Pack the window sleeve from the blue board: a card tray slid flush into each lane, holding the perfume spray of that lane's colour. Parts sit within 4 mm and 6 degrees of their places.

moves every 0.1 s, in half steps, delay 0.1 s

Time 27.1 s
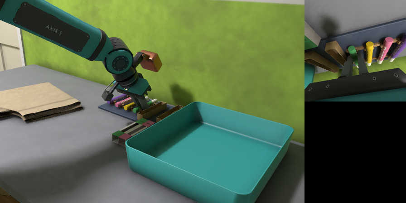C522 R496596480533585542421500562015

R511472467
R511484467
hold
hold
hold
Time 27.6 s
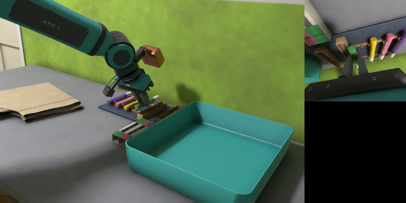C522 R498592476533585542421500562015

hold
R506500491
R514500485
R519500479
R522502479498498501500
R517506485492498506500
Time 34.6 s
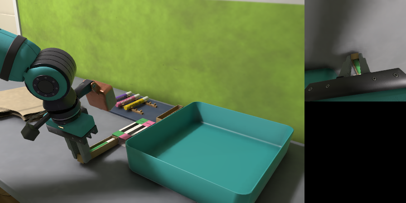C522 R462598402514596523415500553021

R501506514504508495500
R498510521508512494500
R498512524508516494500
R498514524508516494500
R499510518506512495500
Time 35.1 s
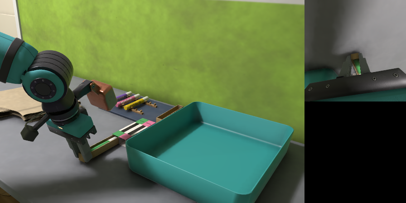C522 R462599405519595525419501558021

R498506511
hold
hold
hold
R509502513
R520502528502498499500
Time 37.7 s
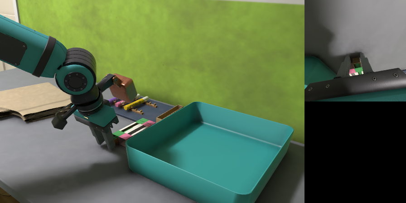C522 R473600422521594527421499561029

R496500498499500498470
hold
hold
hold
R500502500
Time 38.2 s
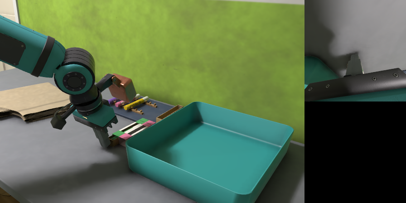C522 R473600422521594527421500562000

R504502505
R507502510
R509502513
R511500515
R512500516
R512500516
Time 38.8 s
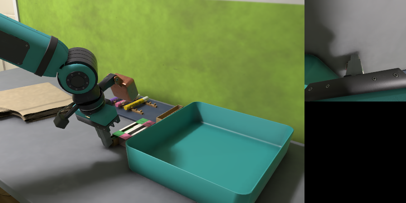C522 R474600423521594527421500561000

R513500518
R512500516
hold
R503502508
hold
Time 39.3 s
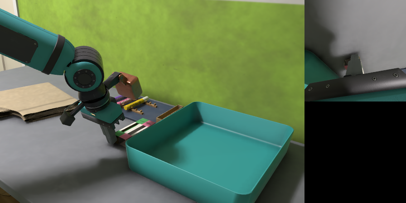C522 R477600427521594527421500562000

hold
hold
R494484492
R489466488
R490452503502500499500
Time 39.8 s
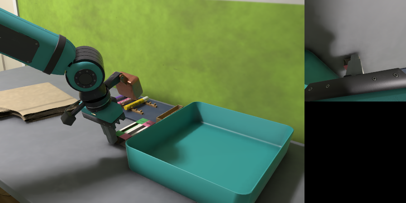C522 R477600427521594527421500561000

R494448529503500498500
R500462572506500495500
R504478608508500494526
R506492631510500493500
R507498643511500492500
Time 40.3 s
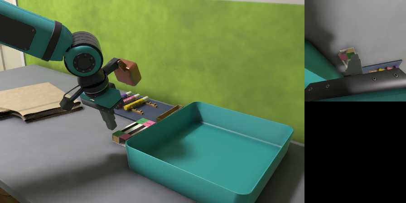C522 R476591434523593529421500562000

R507500649511500492500
R508500650513500491500
R507500653513500491500
R508500650514500492500
R508502650514500492500
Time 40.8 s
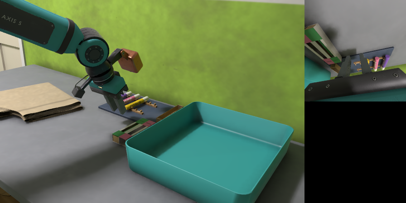C522 R479591462528590534421501562026

R507500646513500493500
R506500627511500492500
R505500602
R503500565506498495500
hold
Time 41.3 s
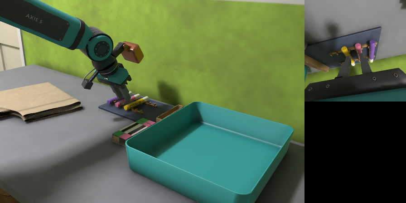C522 R480591488532586540422500562026

hold
hold
hold
R498516501
R498528501
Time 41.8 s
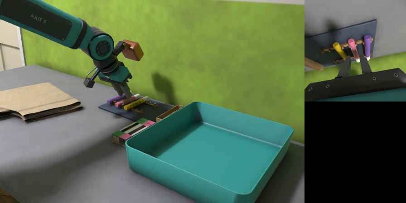C522 R480591492532585542421500561026

R497538500
R497536500
R497524500
hold
hold
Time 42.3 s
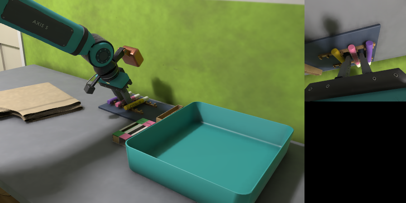C522 R480596492532585542421500561026

R499502498
hold
hold
R499500498500500500487
hold
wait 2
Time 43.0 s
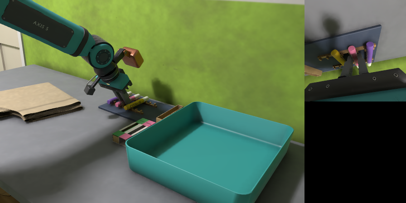C522 R480597492532585542421500561015

hold
R497502500500500500497
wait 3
R499484498
R504468495
R525462480
R551470458
R574484442500498500500
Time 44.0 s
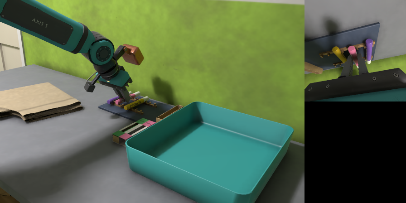C522 R481594492532585542421500561015

R587494432
R589498428500496500500
R589500425
R589500425499496498500
R588500427
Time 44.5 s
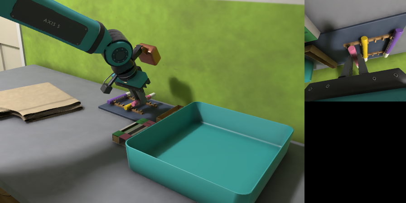C522 R496592480531585543420499560015

R579500435
R562500445
R540502463
hold
R507500493
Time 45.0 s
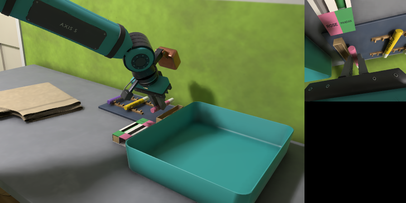C522 R511592469531585543419500559015

hold
hold
hold
R505500494
R513500488500498500500
R520500480
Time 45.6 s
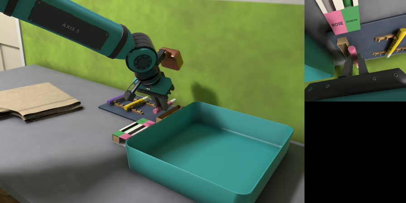C522 R512592468531585543419500559015

R521502482
R515506487492498506500
R510510493482498513500
R504514499474500522500
R504514502470500524500
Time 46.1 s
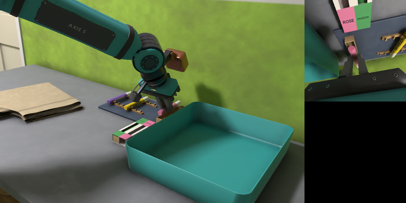C522 R516592465529587540418500558015

R501508502476500518500
R501504502485500511517
hold
hold
R497502500
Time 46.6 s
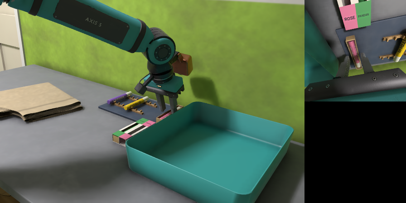C522 R517594465519594527418500558032

hold
hold
R487502485
R474502472
R463506455502500499500
R457508447
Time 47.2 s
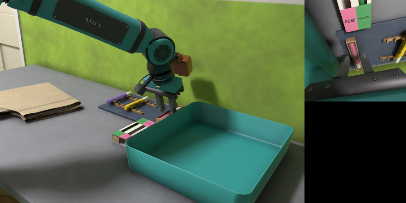C522 R516594464519594527418500558032

R463518455
R475526469
R485522483
hold
hold
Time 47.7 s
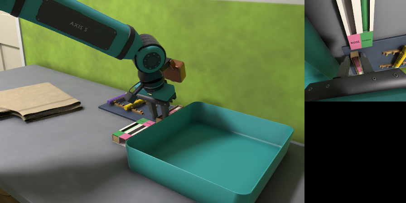C522 R510597456520594528418500558032

R497502500
hold
hold
R497500500499500498487
R497500500
hold
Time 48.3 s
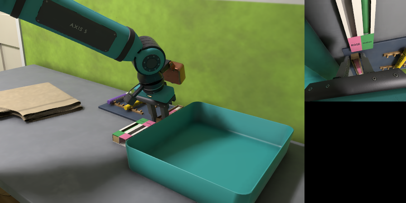C522 R510598456519594528418500558028

hold
hold
R497500500500500500497
hold
R497500500500500500497
R497500500500500500497
R499500498500500500497
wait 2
R498480501
R495462496
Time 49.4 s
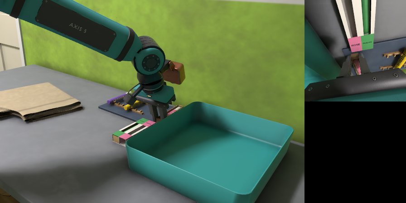C522 R510598456520594528418500558021

R480452480
R460458455
R440472427500498500500
R422484406498498501500
R411492394
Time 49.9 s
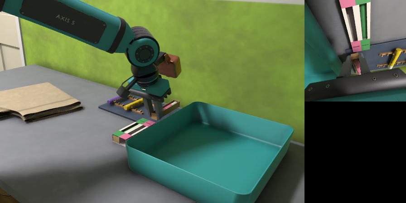C522 R505591449520594528418500557021

R406496388497498502500
R404498389497498502500
R403498387497498502500
R403498387497498502500
R403498387497498502500
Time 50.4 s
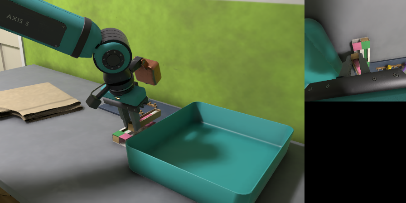C522 R489590427518595527417500556021

R403498387497498502500
R403498387495498504500
R406498391
R410500397495496504500
R428516419
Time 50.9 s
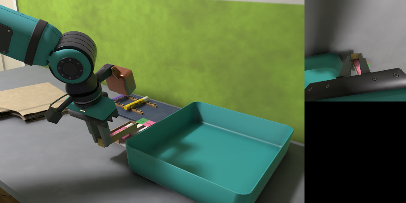C522 R472589405517595525417500555021

R452532444495494504500
R477546472
R494548492
R500536500
hold
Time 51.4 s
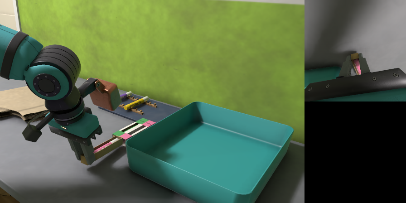C522 R465595396515596524415500553021

hold
hold
hold
R502504506
R505504511
R507504513
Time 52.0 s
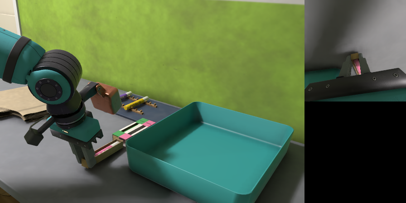C522 R466597397515596523415500553021

R507502510
hold
R504500502
R502500503
R503502508502504499500
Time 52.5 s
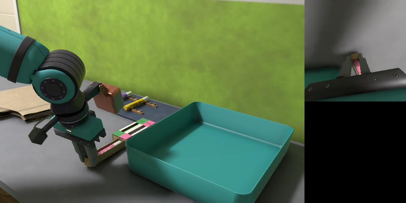C522 R467598398515596523415500553021

R501506514505508496500
R498510521506512495500
R498512524508514494500
R498512524508516494500
R499510518506512495500
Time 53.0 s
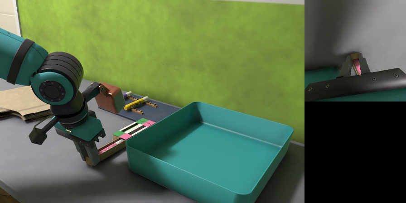C522 R467599402518595525418500558021

R498506511
R498502504503502498500
R498502501
hold
hold
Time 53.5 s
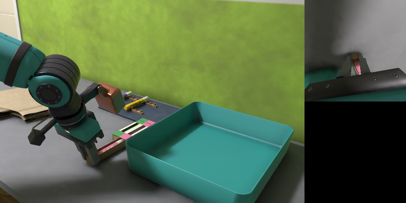C522 R467600404520594527421500561021

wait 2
R509500513
R522500526
R532500541
R539500551
R541500557
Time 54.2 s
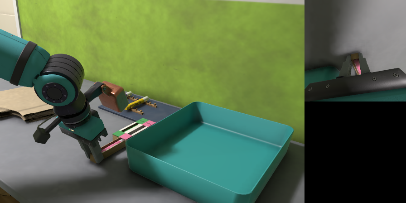C522 R469600407520594527421500561021

R542502558500500500500
R544500557
R542500554
R535500549
R528500539
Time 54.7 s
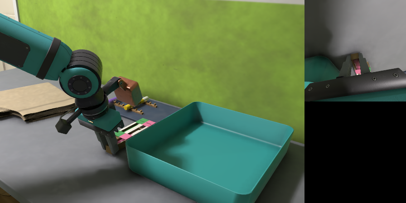C522 R478600417520594526421500561021

R516500525
R508500514502500499508
hold
hold
R499502498500500500500
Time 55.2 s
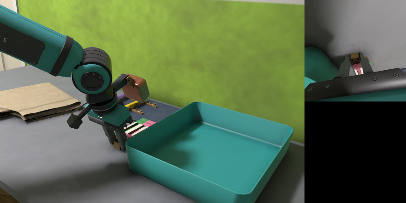C522 R482600423520594527421500561029

hold
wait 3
R487500485
R476500470500500497500
R474500467
R480500475
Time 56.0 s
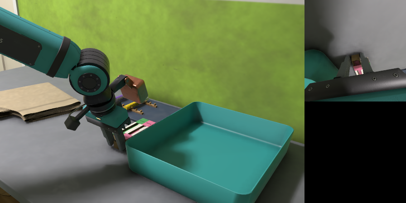C522 R480600420521594527421500561029

R488502487
hold
hold
hold
R497500500500500500470
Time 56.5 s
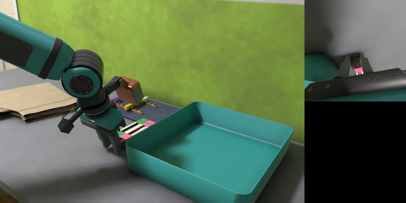C522 R478600418521594527421500561029

hold
hold
hold
R501500502
R505500506
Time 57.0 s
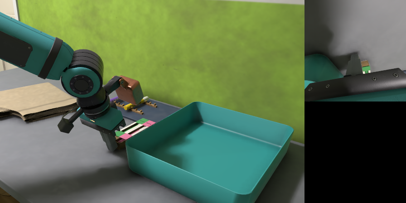C522 R478600418521594527421500561000

R508500511
R512502516
R512502516
R511502519
R510500517
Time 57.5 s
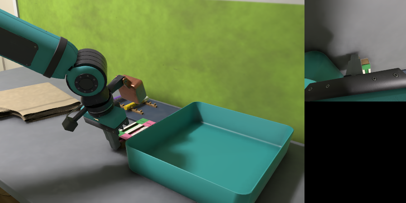C522 R480600420521594527421500561000

R511500519
R511500515
hold
hold
hold
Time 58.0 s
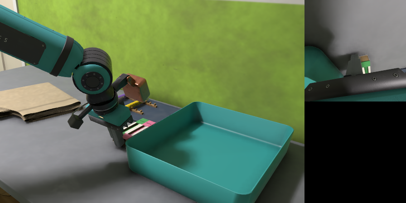C522 R482600423521594527421500561000

hold
R493484493
R487464485
R484428482
R485398483
R491374491
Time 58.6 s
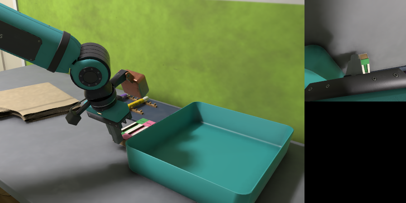C522 R481595422521594527421500561000

R495366496500500500540
R496380498500500500540
R497404500500500500540
R497440500500500500540
R499468498
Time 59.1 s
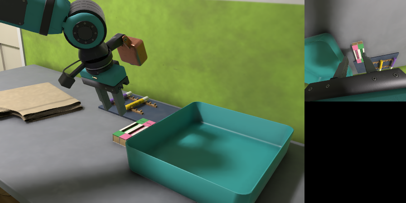C522 R480572421521594527421500561048

R499488498
hold
hold
hold
hold
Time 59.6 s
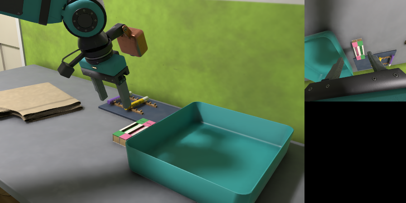C522 R480568421521594527421500561070

hold
hold
hold
hold
hold
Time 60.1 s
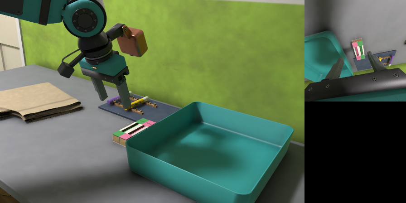C522 R480568421521594527421500561070

done
